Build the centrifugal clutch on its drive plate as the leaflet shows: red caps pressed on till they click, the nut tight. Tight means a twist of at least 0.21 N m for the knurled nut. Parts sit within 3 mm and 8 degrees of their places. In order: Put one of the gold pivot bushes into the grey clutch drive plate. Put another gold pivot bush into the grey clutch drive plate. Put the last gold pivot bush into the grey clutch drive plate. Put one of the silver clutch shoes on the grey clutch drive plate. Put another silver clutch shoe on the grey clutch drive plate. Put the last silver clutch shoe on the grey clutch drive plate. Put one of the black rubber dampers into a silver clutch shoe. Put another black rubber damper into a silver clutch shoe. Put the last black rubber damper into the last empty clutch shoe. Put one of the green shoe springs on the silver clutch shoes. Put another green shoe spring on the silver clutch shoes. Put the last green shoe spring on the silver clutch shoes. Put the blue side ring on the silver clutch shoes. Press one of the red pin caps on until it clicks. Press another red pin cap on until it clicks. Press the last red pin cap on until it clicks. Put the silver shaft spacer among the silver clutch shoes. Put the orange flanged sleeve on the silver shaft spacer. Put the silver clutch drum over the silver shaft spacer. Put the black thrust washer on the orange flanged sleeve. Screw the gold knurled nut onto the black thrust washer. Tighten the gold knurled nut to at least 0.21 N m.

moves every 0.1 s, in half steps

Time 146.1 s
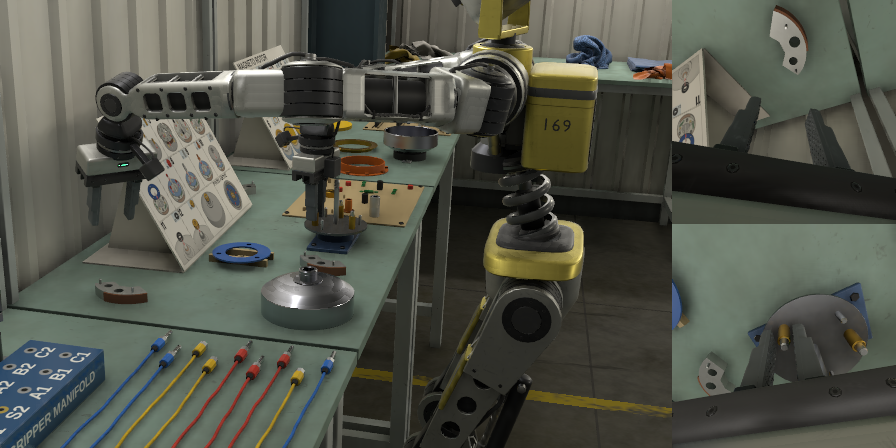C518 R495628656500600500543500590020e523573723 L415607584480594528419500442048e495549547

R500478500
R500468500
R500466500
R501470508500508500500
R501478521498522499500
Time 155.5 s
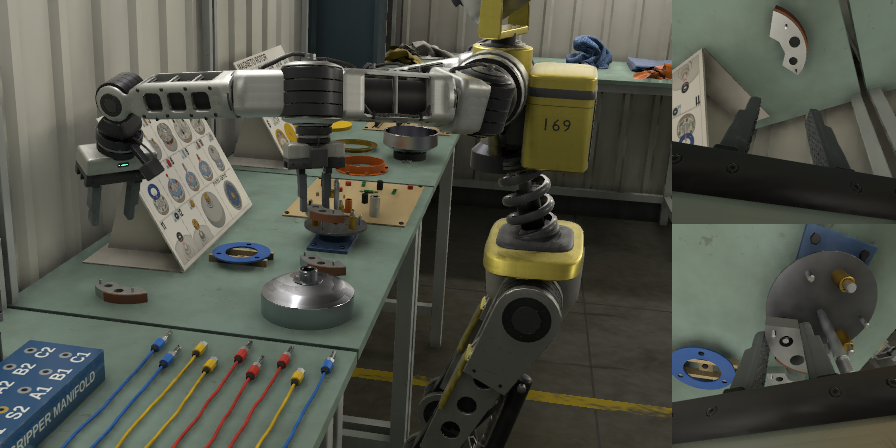C518 R495624657503599487596500527033e526575728 L415607584480594528419500442048e495549547

hold
R500504500
R500512500
R500520500
R500520500
R500516500
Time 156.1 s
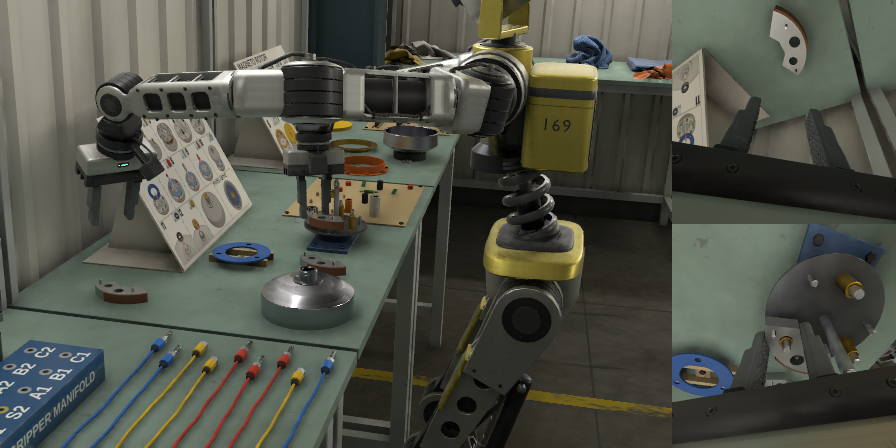C518 R495628657503599487596500527033e526577728 L415607584480594528419500442048e495549547

R500508500
R501504498
hold
hold
R500498500
R500500500500500500510 L498502499
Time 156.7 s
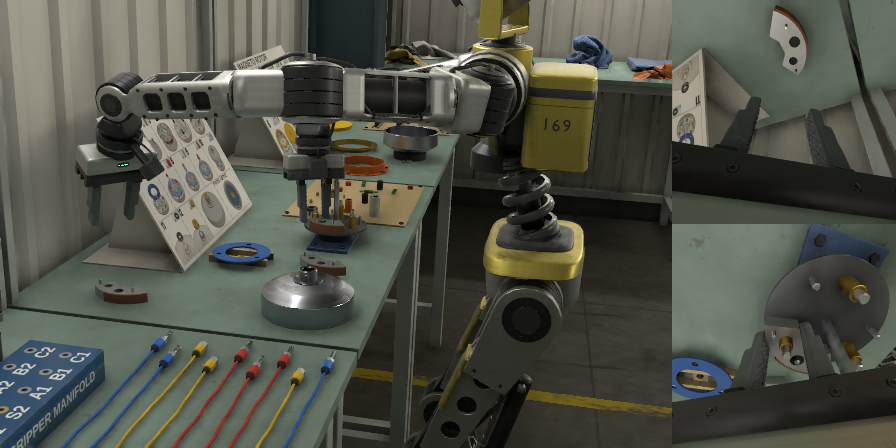C518 R495629657503599486596500527033e526578728 L415607584480594528419500442048e495549547

R500500500500500500508 L497520500
R500496500 L493540502
R500478500 L490562502
R500458500 L489576504
R500440500 L489580504
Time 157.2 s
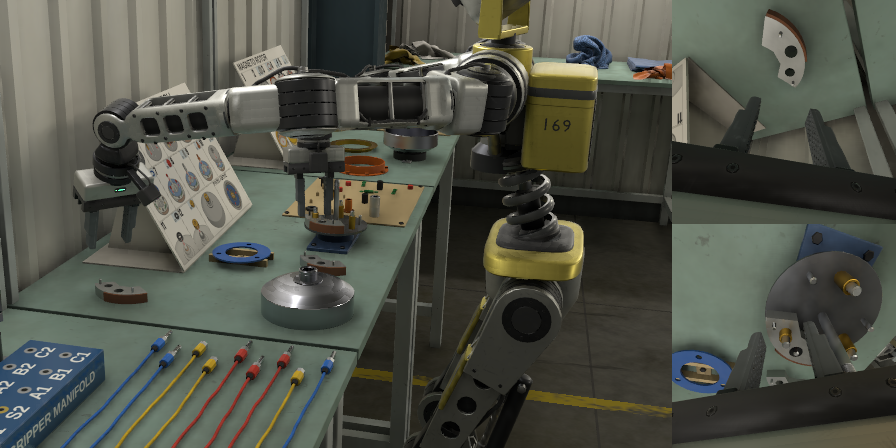C518 R495625657503599486596500527041e526575728 L413619584481594528419500442048e492554550

R500432500 L489574504
R500426500 L493558502
R503428505 L496540502
R511446527503502500500 L497520500
R521466556504506501490
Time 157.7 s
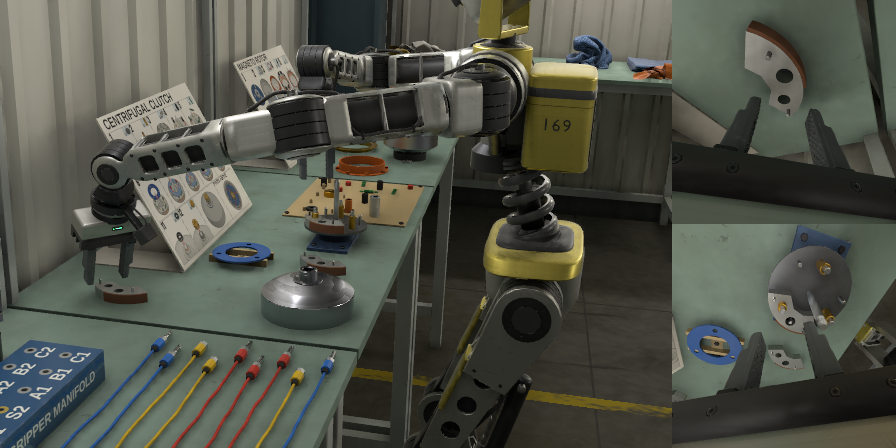C518 R496607659503599487596500526041e525567730 L411633585481594528419500442048e490562555

R530480577504508501500
R535486586504508501500
R538492592506506499500
R537494593506506499500
R537496593506506499500
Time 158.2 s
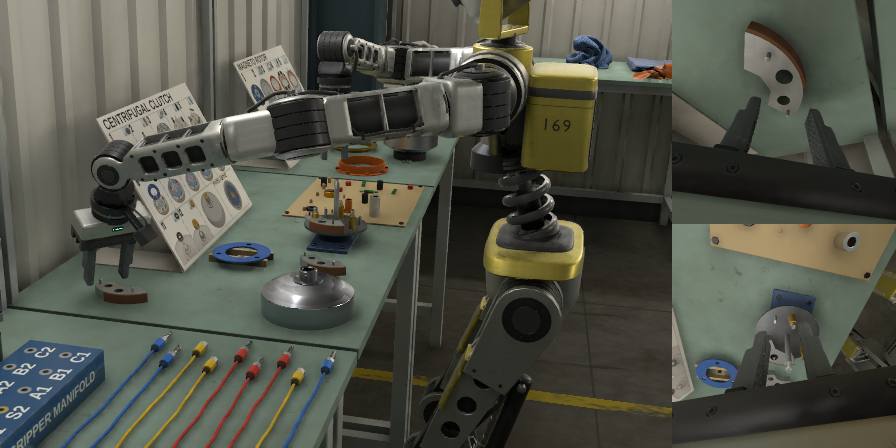C518 R505603682501600491598501520031e539564747 L411633585480594528419500442048e490562555

R538498592506506499500
R538500592506506499500e582490552
R538502592506506499500e587484549
R538504592506508499500
R537506590504508501500
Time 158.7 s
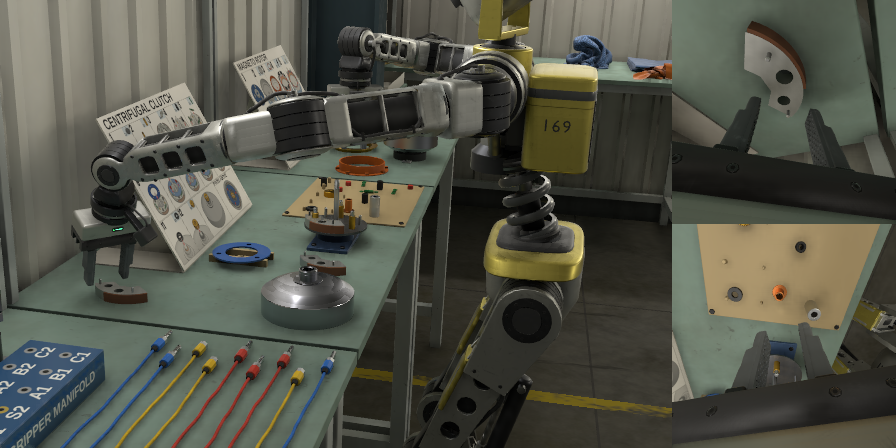C518 R515604706500600496599500514031e562562761 L411633585480594528419500442048e490562555

R535506586504506501500
R533512579506506499500
R523516560506506499500
R514516540506504499500
R507510519503502500500
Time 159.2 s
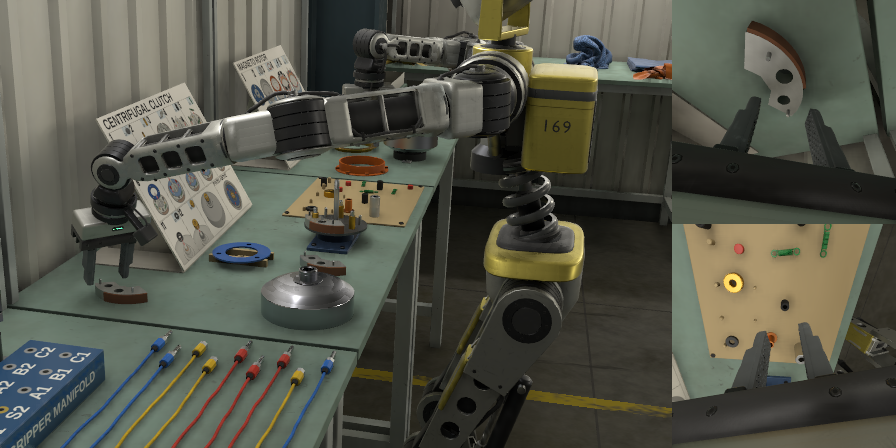C518 R522607724500600500600500509031e580561766 L411633585480594528419500442048e490562555

hold
hold
hold
L499508502
L499516502500502500500
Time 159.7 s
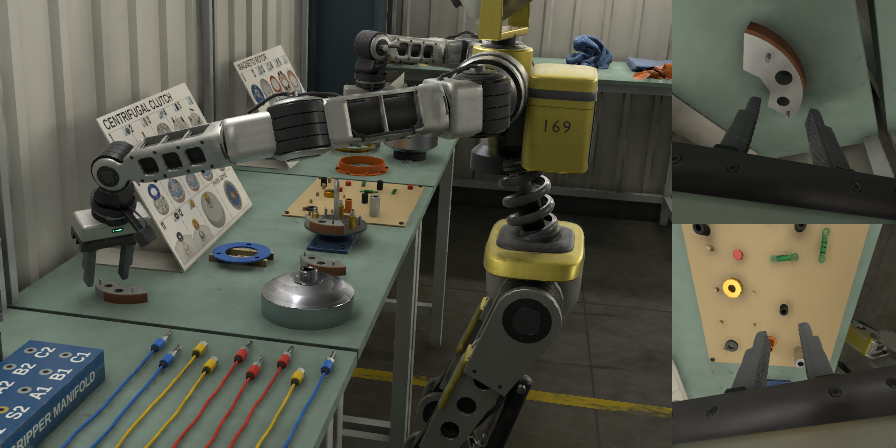C518 R522607725500600500600500508031e581561766 L411634585480594528419500442048e490563555

L500520503
L502518501
L500516500
L500512500
L499508502
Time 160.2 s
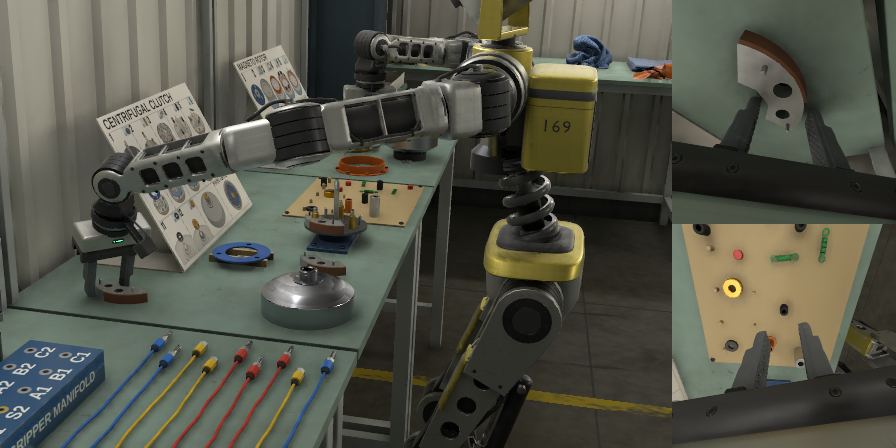C518 R522607725500600500600500508031e581561766 L411638585481594528418500443048e490565557

hold
L500500500
L501500498500500500460
L501500498500500500460
L500500500500500500460
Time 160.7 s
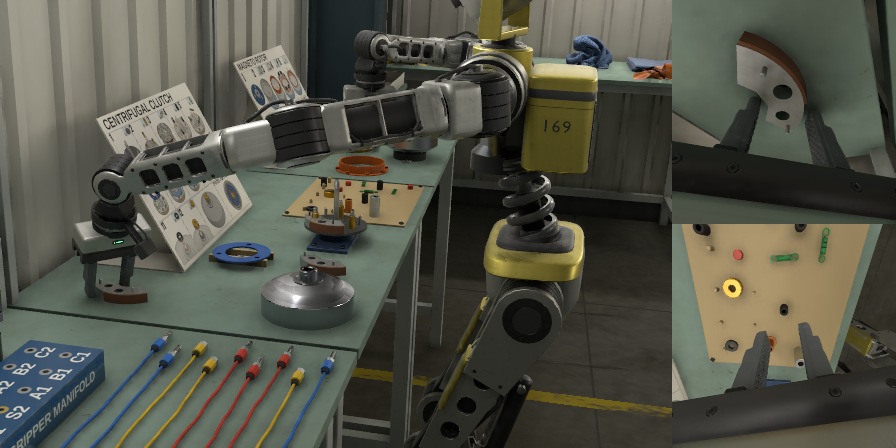C518 R522607725500600500600500508031e581561766 L411638585481594528418500443048e490565557

hold
hold
hold
L500500500500500500490
L500500500500500500490
L500500500500500500490
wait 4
L500488500
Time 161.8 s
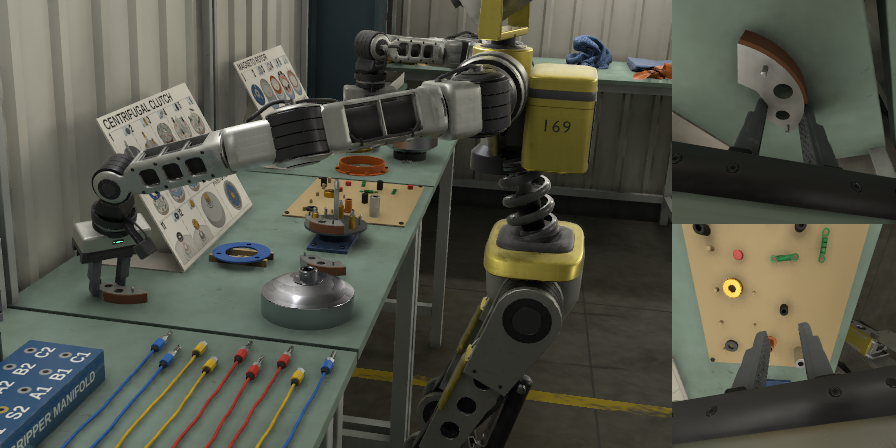C518 R522607725500600500600500508031e581561766 L411638585481594528418500443033e490565557

L503474500500502500500
L516466506500514500500
L531464513500528500500
L544466519500534500500
L553466523500536500500e517470464
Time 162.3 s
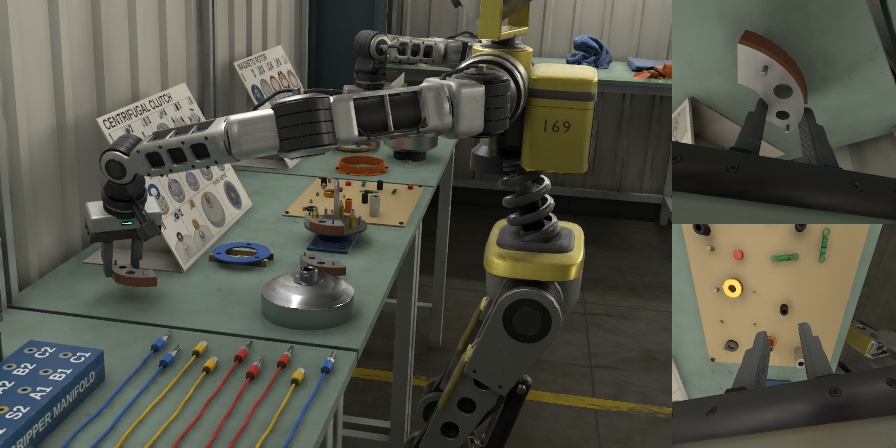C518 R522607725500600500600500508031e581561766 L419630588486594531408500460033e492561551

L561470527501538498500
L564468530501538498500
L565470531500538500500
L567468535500538500500
L569468536501538498500
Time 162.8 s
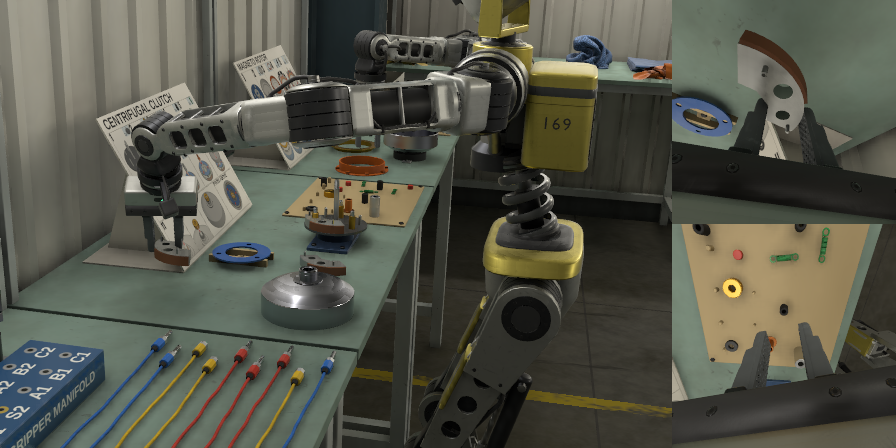C518 R522607725500600500600500508031e581560766 L436622596497594534400499494033e497555542

L569468539500538497500
L568468541498538499500
L569470542500538500500
L568470543501536498500
L568472546501536498500e499480504
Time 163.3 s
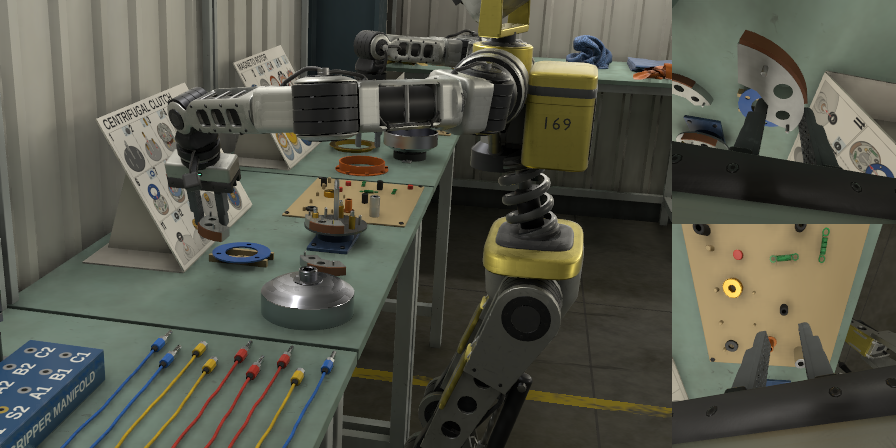C518 R522607725500600500600500508031e581560766 L454614608509594533404500528033e500552539

L567472548498538499500e494484511
L566472549498538499500e491488514
R500500500 L564472551500538500500e487488518
L562474551500538500500e485486524
L560476553500538500500e482486532
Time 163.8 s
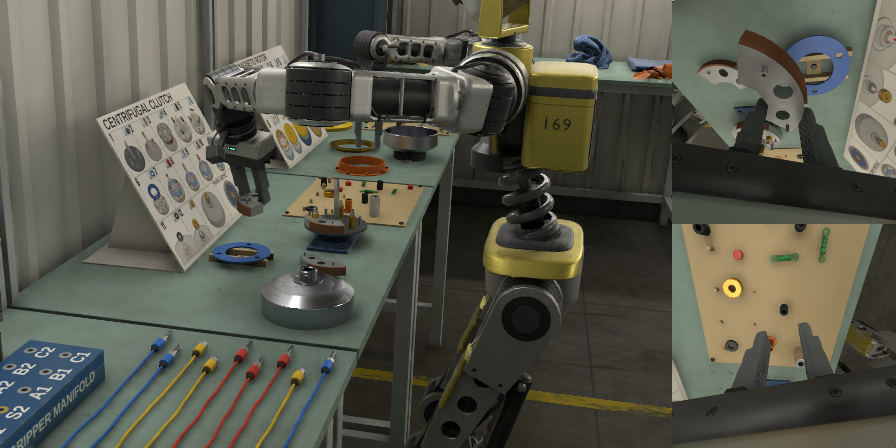C518 R522607725500600500600500508031e581560766 L471608621520594527420500560033e497548543

L559478554501536498500e481486536
L558478556501536498500
L558480556498538499500
L554480557500538500500
L552482559500538500500
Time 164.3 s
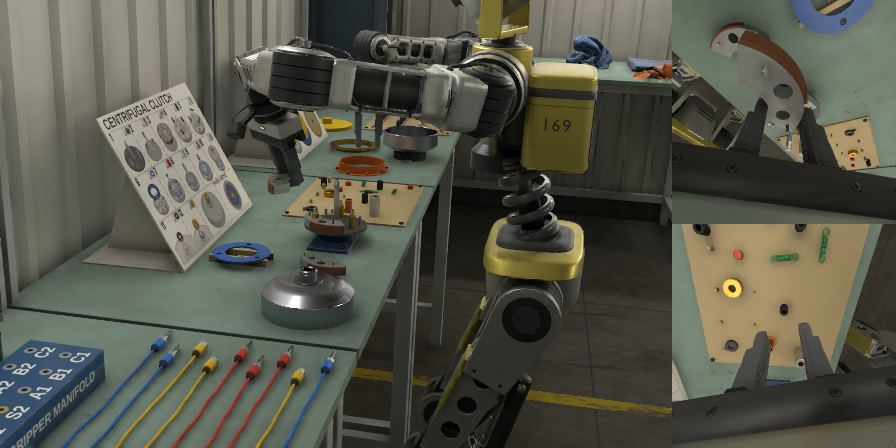C518 R522607725500600500600500508031e581561766 L486603636528594519445500583033e491545555

L551486558500536500500
L547488560500536500500
L544490560500538500500
L544494560500538500500e486492579
L542498559500536500500e490494578
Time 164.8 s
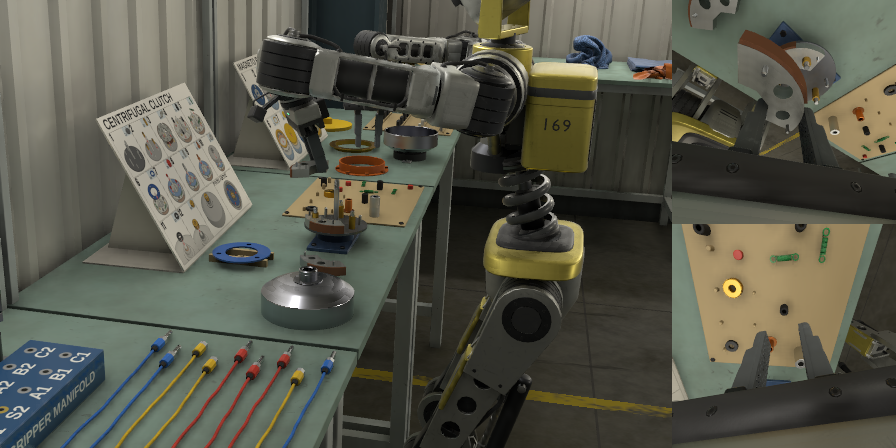C518 R522607725500600500600500508031e581561766 L499600652533594508477500597033e486543574

L538500558500536500500e495498579
L535506555500536500500e497508578
L532514552500538500500e501510577
L527522549500538500500e505512572
L522532542502536501500
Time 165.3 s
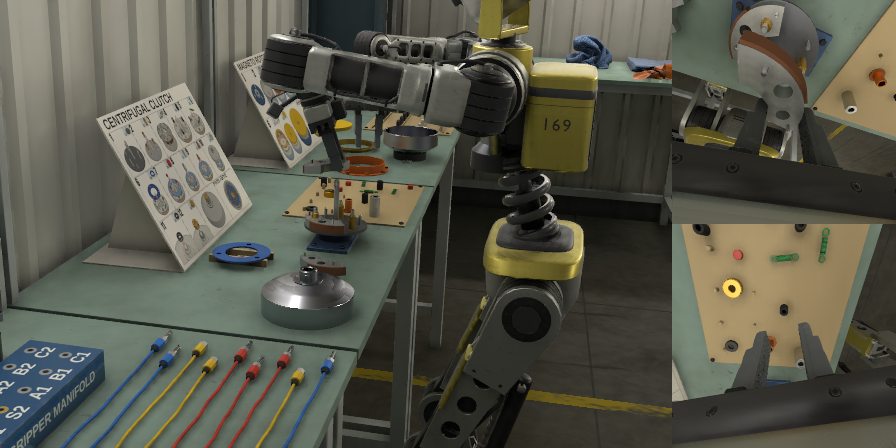C518 R522607725500600500600500508031e581561766 L507604666534594496511500599033e486545595

L516550531502528501500
L510564519500522500500
L505562509500512500500
L500548503
L500524500
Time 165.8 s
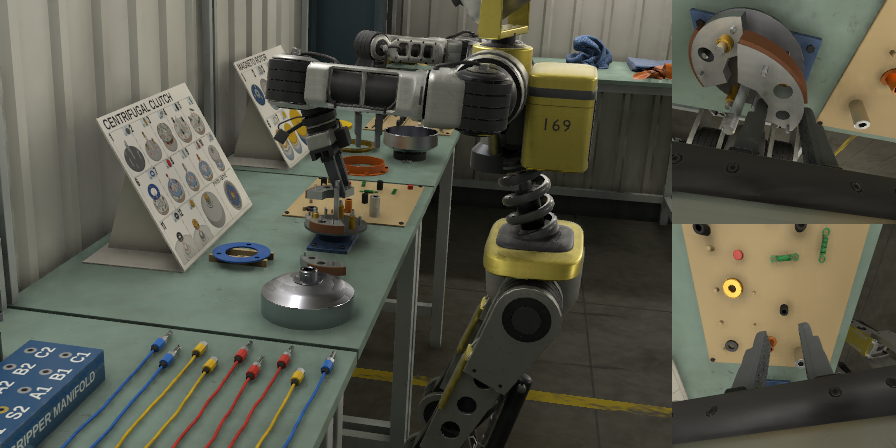C518 R522607725500600500600500508031e581561766 L509619670533594492525500597033e486554604

L500508500
L500500500
hold
hold
L500500500
L500506500
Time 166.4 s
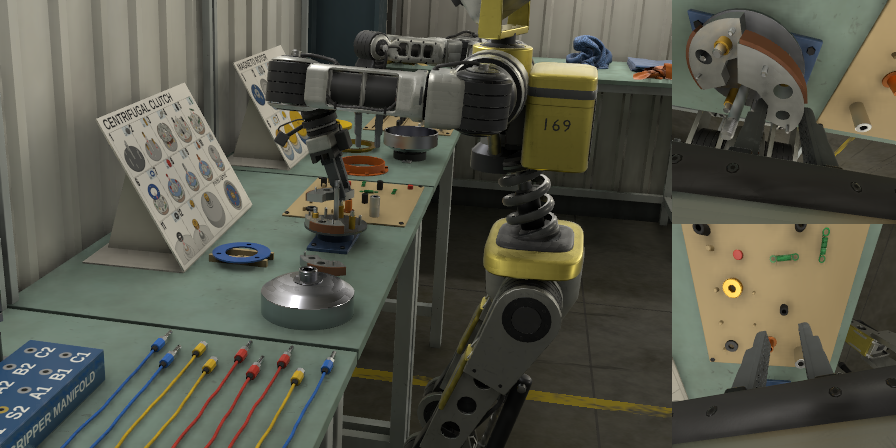C518 R522607725500600500600500508031e581561766 L509620670533594492525500597033e486554604

L500510500
L500512500
L500510500
L500508500
L499506502
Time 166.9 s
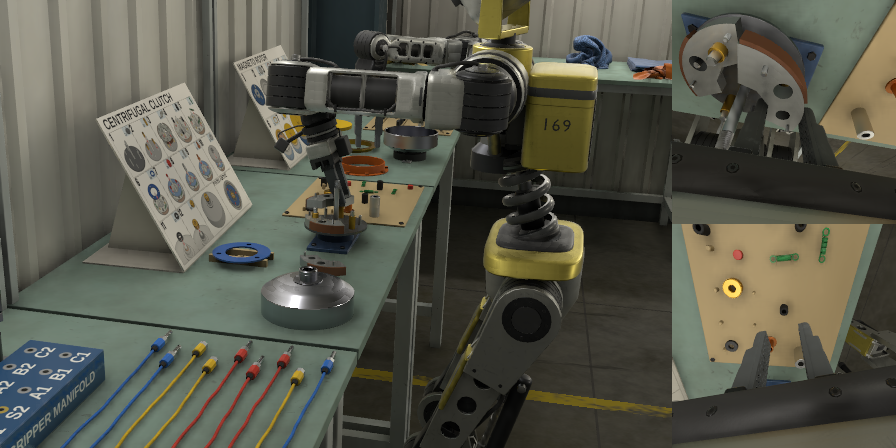C518 R522607725500600500600500508031e581561766 L509623670533594492524500597033e486556604

L500506500
L500506500
L500504500
L500502500
hold
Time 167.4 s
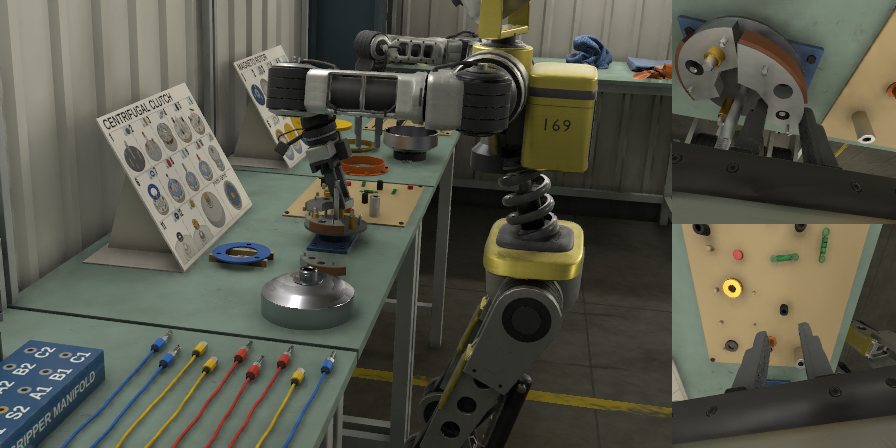C518 R522607725500600500600500508031e581561766 L509624670533594492525500597033e487557604

hold
hold
L500504500
L500512500
L500518500
L500520500
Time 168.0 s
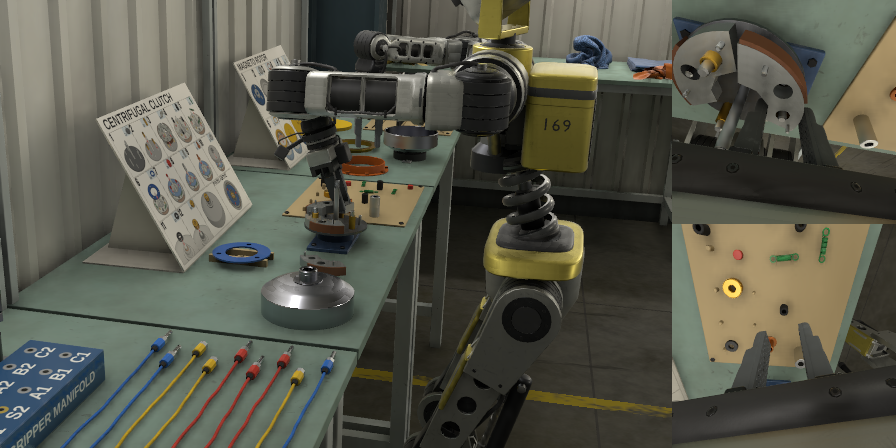C518 R522607725500600500600500508031e581561766 L509627670533594492525500597033e487558604

L500516500
L500510500
hold
hold
hold
L500500500500500500510
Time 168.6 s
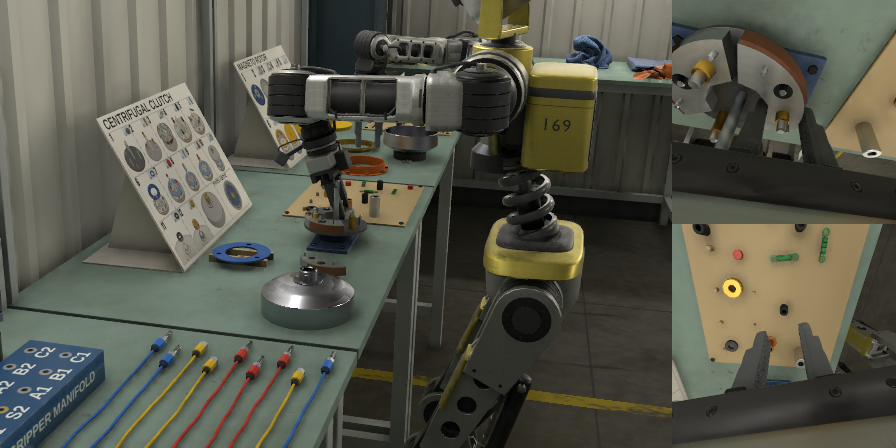C518 R522607725500600500600500508031e581561766 L509629670533594492525500597033e487560605

L500500500500500500508
hold
hold
L500490500
L500468500
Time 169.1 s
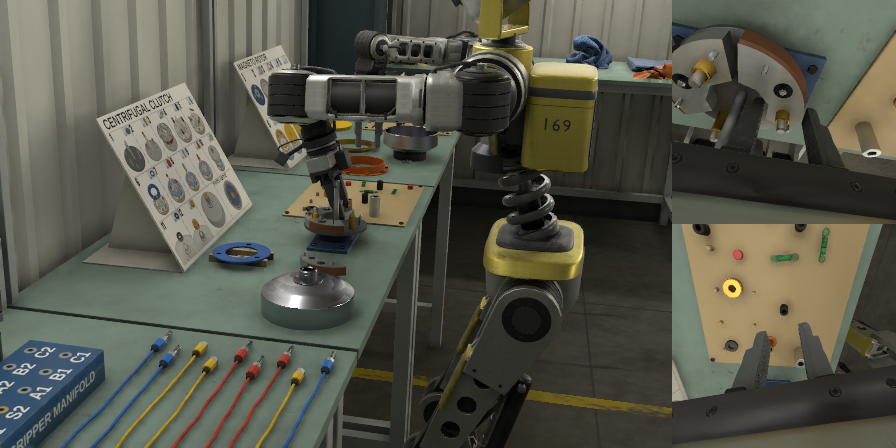C518 R522607725500600500600500508031e581561766 L509629670533594492525500597041e487560605

L500446500
L500432500e500454497
L498424499e501450496
L500422500e501460493
L498434490500508503500e500466490
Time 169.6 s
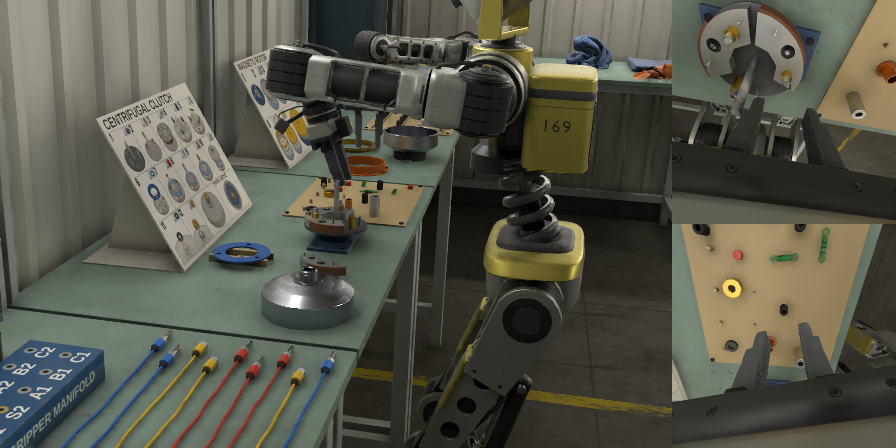C518 R522607725500600500600500508031e581561766 L509611670533594492525500597041e487549603

L492456475502520507500
L486476460502528510507
L481486448504530511500
L479494441505532509500
L478500435505534509500
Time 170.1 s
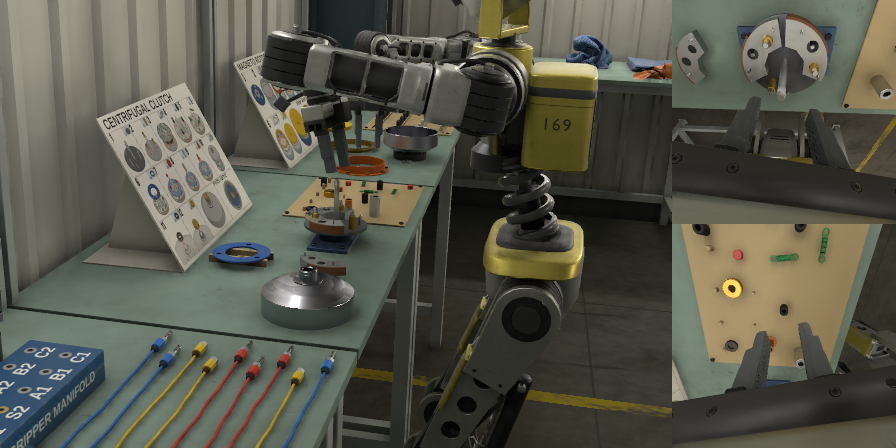C518 R522607725500600500600500508031e581560766 L506604659523597489547500588048e486544594

L480506434507534511500
L480510434507532511500
L480514434505532509500
L478520432506532508500e505504429
L478528435509532508500e509508424
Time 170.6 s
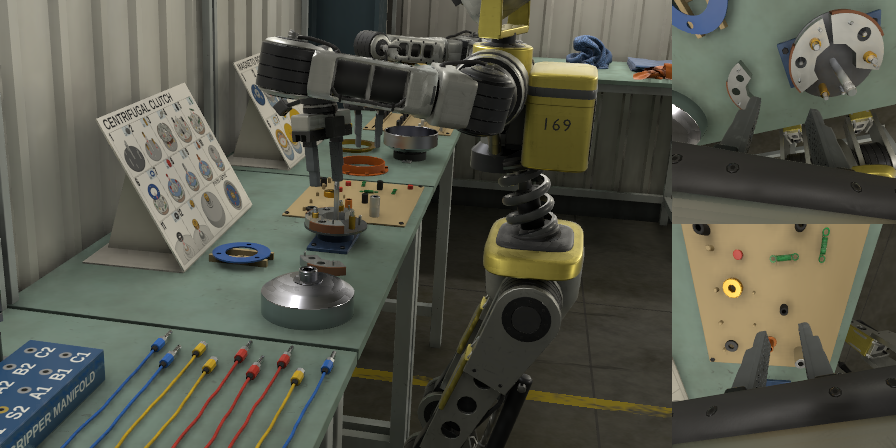C518 R522607725500600500600500508031e581560766 L500607641510599490571500570048e485544576

L480534437509532508500
L480546439509532508500
L482558443509532508500
L486570452509530505500
L490578465507526504500
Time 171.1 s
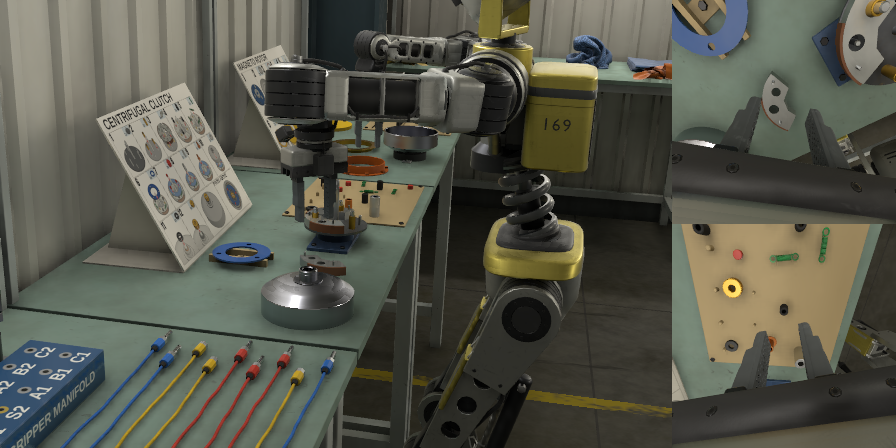C518 R522607725500600500600500508031e581561766 L495621626502600498589500546048e490552557

L493572481505518504500
L496556492503508503500
L500534497502502501500
hold
L500502500
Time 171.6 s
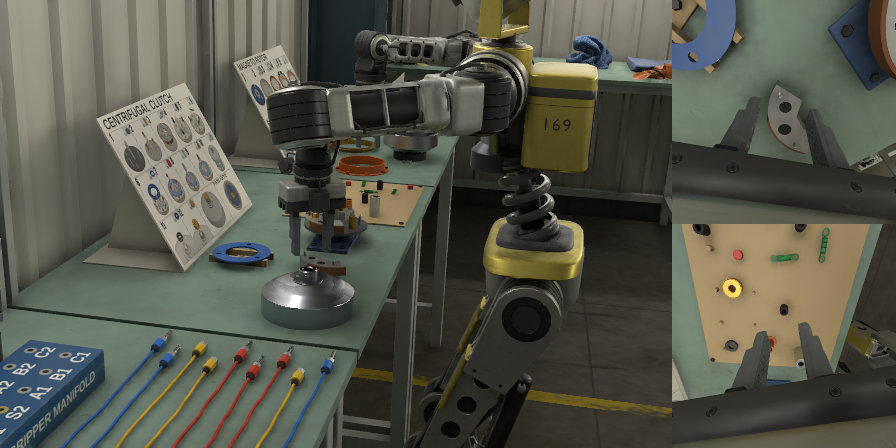C518 R522607725500600500600500508031e581561766 L494633623500600500592500538048e491558554

hold
hold
L499508502
L499516502
L500518500
L502518501
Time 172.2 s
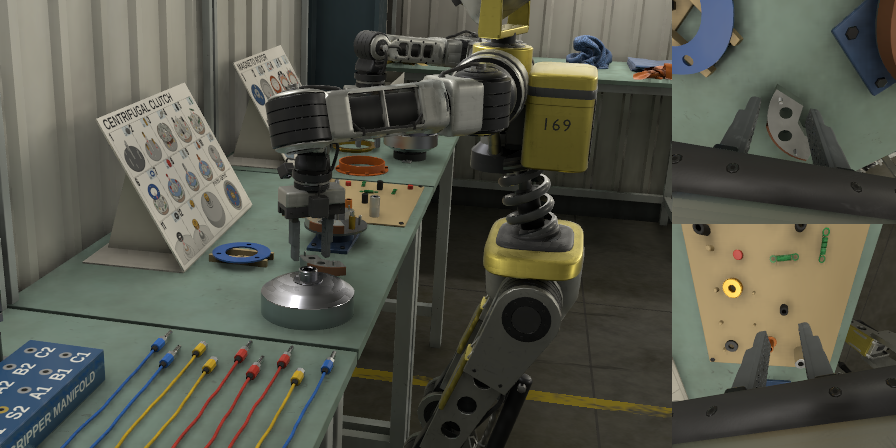C518 R522607725500600500600500508031e581561766 L494636623500600500592500539048e491560554

L502516501
L500512500
Le499496502
hold
L500500500
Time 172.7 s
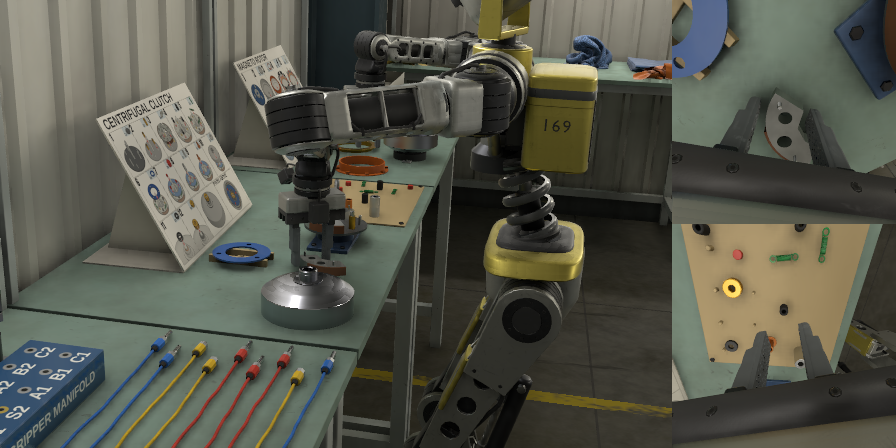C518 R522607725500600500600500508031e581561766 L494638623500600500592500539048e490560555

L500500500500500500460
L500500500500500500460
L500500500500500500467
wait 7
L500488500
L500474500500498500500
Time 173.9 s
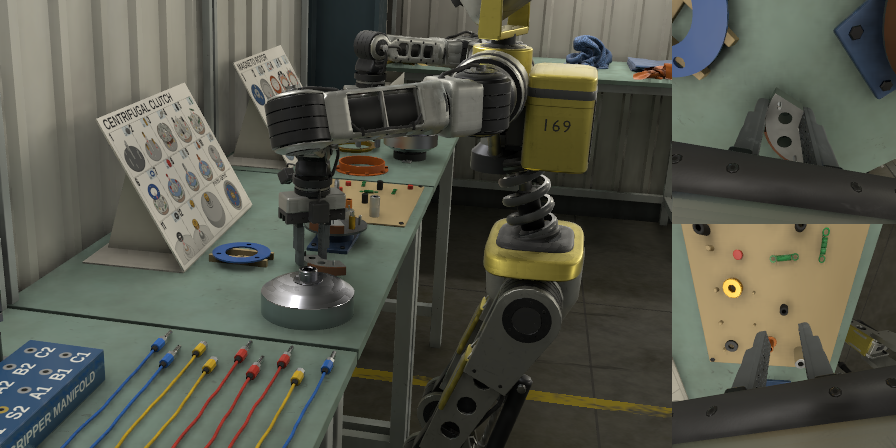C518 R522607725500600500600500508031e581561766 L494638623500600500592500539033e490560555

L502462504500486500500
L506456508500472500500
L508460515500464500500
L512468517498462499500
L512474517498462499500
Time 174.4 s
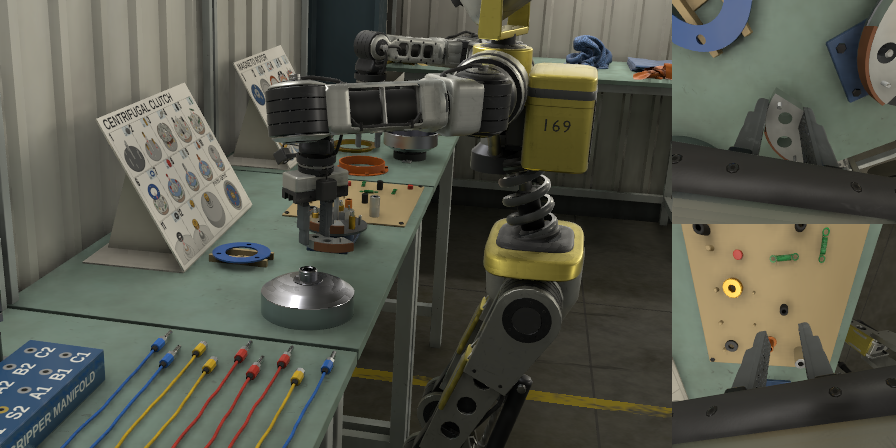C518 R522607725500600500600500508031e581561766 L496628626500600500580500560033e490556556

L513476519500462500500
L513478521500462500500
L513480521500462500500
L513482521501462498500
L516482521501462498500e494488523
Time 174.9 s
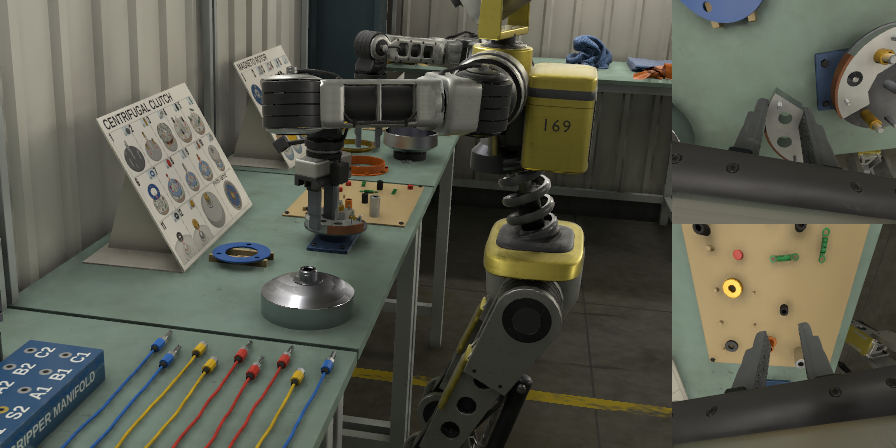C518 R522607725500600500600500508031e581561766 L499623631500600500554500584033e488555561

L515484523500462500500
L515484523500462500500
L516486524501460498500
L515486523500460500500
L515488523498462499500
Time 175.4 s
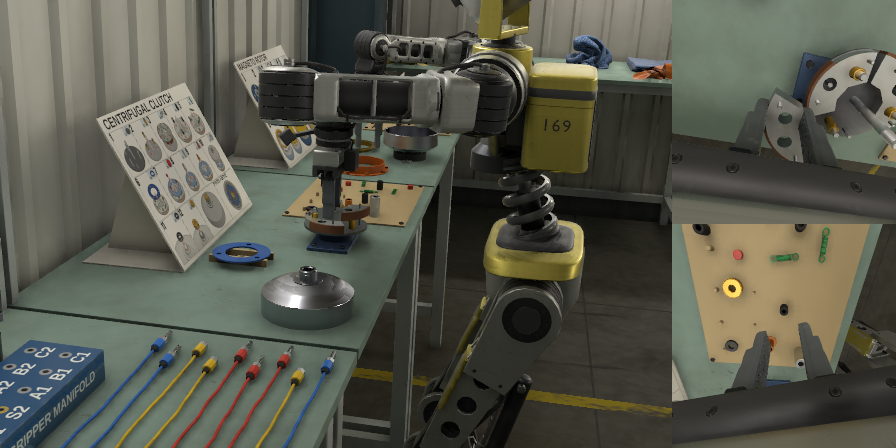C518 R522607725500600500600500508031e581561766 L503619637500600500521500598033e486553568

L515490523500462500500
L516490524501462498500
L518490522501462498500
L516492521500462500500
L513494521500462500500
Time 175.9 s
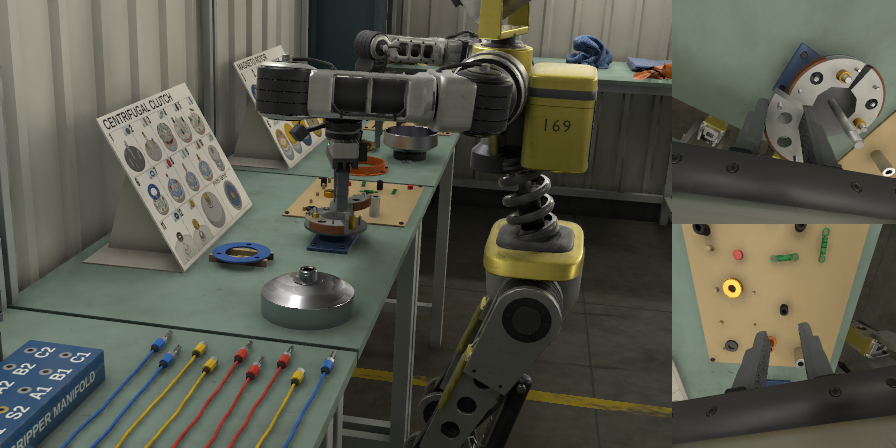C518 R522607725500600500600500508031e581561766 L508617643500600500486500599033e485552576

L513494521500462500500
L515494523501460498500
L515496520501460498500
L513500519500462500500
L512502517500462500500e501492527
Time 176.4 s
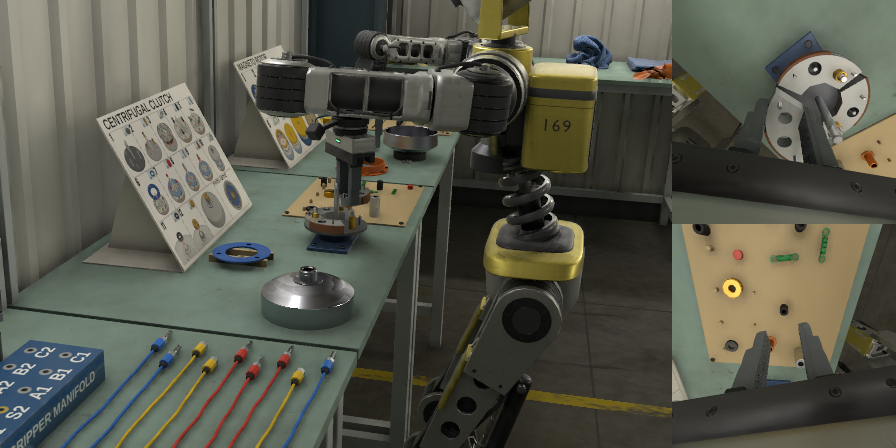C518 R522607725500600500600500508031e581561766 L511616649500600500451500587033e484552583

L512504517500462500500e499496520
L510510513502466501500
L508514509503470500500
L503510505501482498500
hold
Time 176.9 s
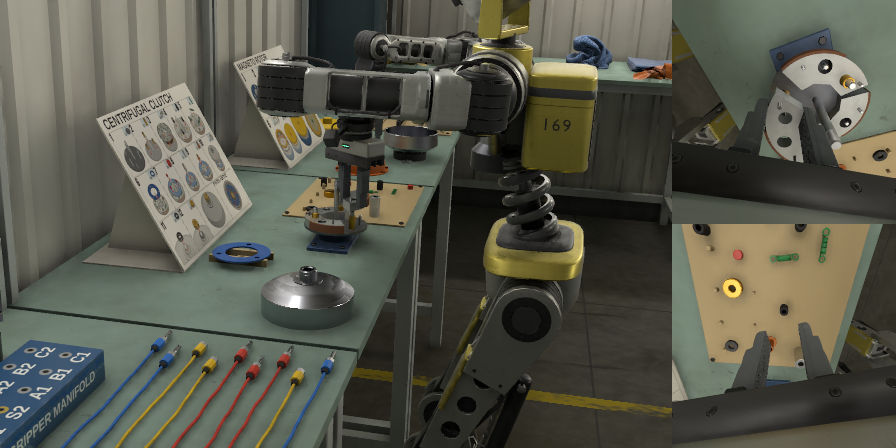C518 R522607725500600500600500508031e581561766 L513619652500600500429500570033e484553587

hold
hold
L500502500
L501508498
L501512498
L500512500
